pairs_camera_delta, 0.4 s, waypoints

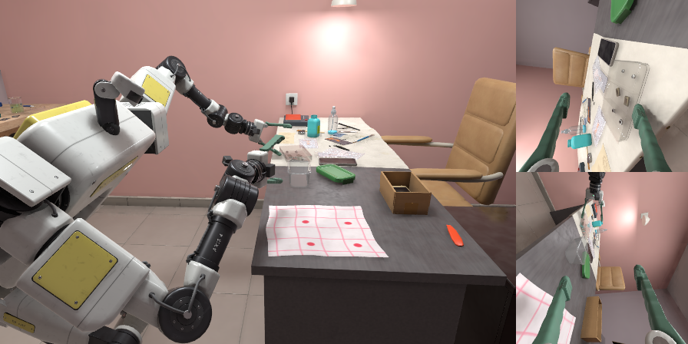R 63 -39 1119, 46 -22 86, 3 -96 -26, 124. L 123 -150 1667, 93 28 23, -34 90 28, 124. Camera 517, -2 -94 -34

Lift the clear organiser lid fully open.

R: position x=+0 y=+0 z=-1 rotation rx=+0.0 ry=+0.0 rz=+0.0 | L: position x=+6 y=-39 z=-14 rotation rx=+0.1 ry=-0.2 rz=+0.4 grip=-1
